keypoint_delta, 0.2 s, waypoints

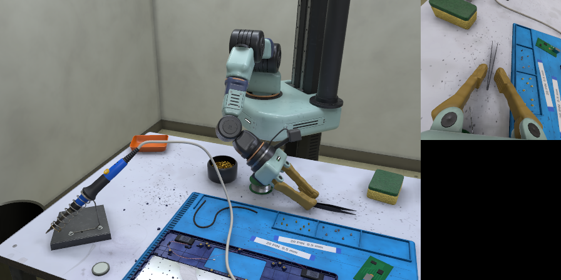R 202 468 672, 75 59 -31, -38 0 -92, 16. Camera 486, -1 44 90, 100 1 0

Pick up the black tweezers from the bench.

R497504502504495498504495498
